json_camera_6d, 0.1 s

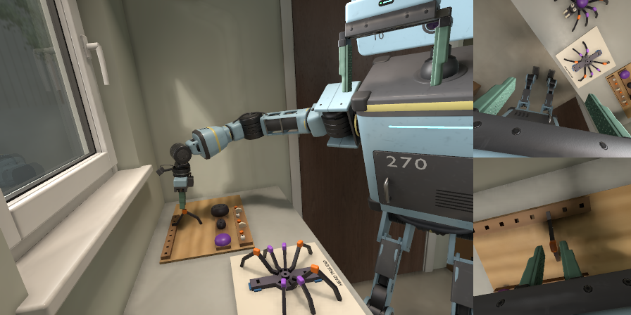R -214 185 994, -2 97 26, -11 -26 96, 25. L 234 -119 389, 12 96 27, -73 -10 67, 110. Base. Camera 1290, -12 -96 -27
{"right": {"position": [-0.214, 0.185, 0.994], "rotation": [-0.994, 0.010, -0.111, -0.110, -0.256, 0.960], "gripper": 0.025}, "left": {"position": [0.234, -0.119, 0.389], "rotation": [-0.671, 0.275, -0.688, -0.732, -0.100, 0.674], "gripper": 0.110}, "base": [0.000, 0.000, 0.000]}

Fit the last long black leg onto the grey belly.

{"right": {"position": [-0.212, 0.198, 0.998], "rotation": [-0.994, 0.010, -0.112, -0.111, -0.255, 0.960], "gripper": 0.025}, "left": {"position": [0.234, -0.119, 0.389], "rotation": [-0.671, 0.275, -0.688, -0.732, -0.100, 0.674], "gripper": 0.110}, "base": [0.000, 0.000, 0.000]}
